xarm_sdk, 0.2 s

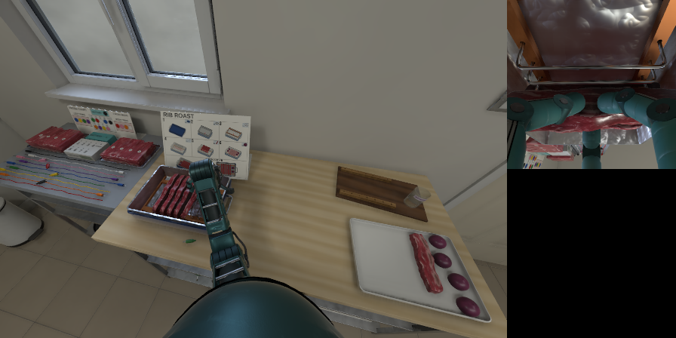R 542 221 94, 12 52 -85, -75 61 27, 21, tips 0 -16 150, 14 8 149, -21 12 152. Base. Head 0 47. Camera 110 1 699, 68 0 -73, 0 -100 0
arm.set_servo_cartesian([541.7, 221.3, 94.4, 162.6, 27.2, -137.1])
arm.set_gripper_position(120)
arm.move_thumb(0.0, -16.1, 149.7)
arm.move_index(13.6, 7.9, 149.0)
arm.move_middle(-21.0, 12.1, 151.9)
base.move(0.0, 0.0, 0.0)
head.move(0.0, 47.1)

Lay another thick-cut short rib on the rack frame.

arm.set_servo_cartesian([540.8, 218.6, 92.1, 163.0, 26.5, -136.9])
arm.set_gripper_position(36)
arm.move_thumb(0.0, -8.4, 146.1)
arm.move_index(3.1, 1.7, 142.7)
arm.move_middle(-2.4, 1.8, 142.5)
base.move(-0.1, 0.0, 0.0)
